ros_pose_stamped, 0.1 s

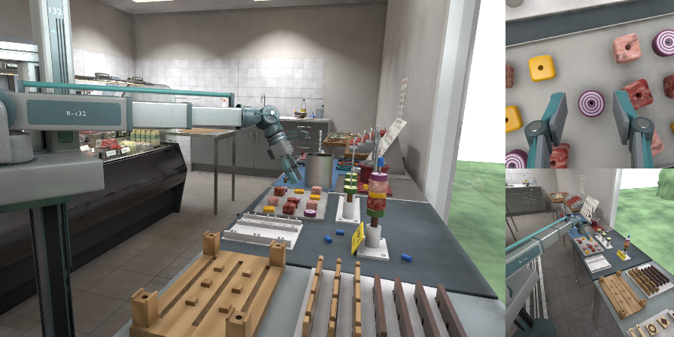R 395 762 909, 46 20 -86, 39 -92 0, 46. Base. Camera 1110 -117 1167, -71 67 -20, 68 73 3
pose: {position: {x: 0.3955, y: 0.7623, z: 0.9091}, orientation: {x: -0.946, y: -0.192, z: -0.255, w: 0.053}}
gripper: {position: 0.0455}
base: {forward: 0.0000, left: 0.0000, turn_left: 0.000}

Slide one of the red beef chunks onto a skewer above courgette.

pose: {position: {x: 0.3342, y: 0.7713, z: 0.8981}, orientation: {x: -0.951, y: -0.172, z: -0.254, w: 0.046}}
